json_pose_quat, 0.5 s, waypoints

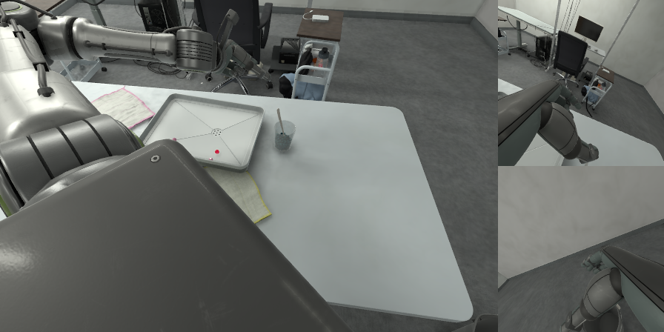R 599 -554 807, 73 50 -46, 54 -84 -4, 114, tips 18 -13 147, 25 124 148, 5 125 149, -15 125 145, -33 123 122. L 548 548 975, 72 -34 -60, -34 -93 12, 58, tips 18 -1 148, 18 -101 149, 7 -52 89, -12 -48 79, -26 -46 71. Camera 101 58 1376, 39 47 -79, 77 -64 0
{"right": {"position": [0.599, -0.554, 0.807], "rotation": [0.163, -0.824, -0.231, -0.492], "gripper": 0.114, "thumb": [0.018, -0.013, 0.147], "index": [0.025, 0.124, 0.148], "middle": [0.005, 0.125, 0.149], "ring": [-0.015, 0.125, 0.145], "little": [-0.033, 0.123, 0.122]}, "left": {"position": [0.548, 0.548, 0.975], "rotation": [0.132, 0.885, -0.129, 0.428], "gripper": 0.058, "thumb": [0.018, -0.001, 0.148], "index": [0.018, -0.101, 0.149], "middle": [0.007, -0.052, 0.089], "ring": [-0.012, -0.048, 0.079], "little": [-0.026, -0.046, 0.071]}}

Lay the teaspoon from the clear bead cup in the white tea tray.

{"left": {"position": [0.496, 0.555, 0.907], "rotation": [0.189, 0.933, -0.021, 0.305], "gripper": 0.039, "thumb": [0.018, -0.014, 0.148], "index": [0.018, -0.092, 0.149], "little": [-0.025, -0.046, 0.071]}}
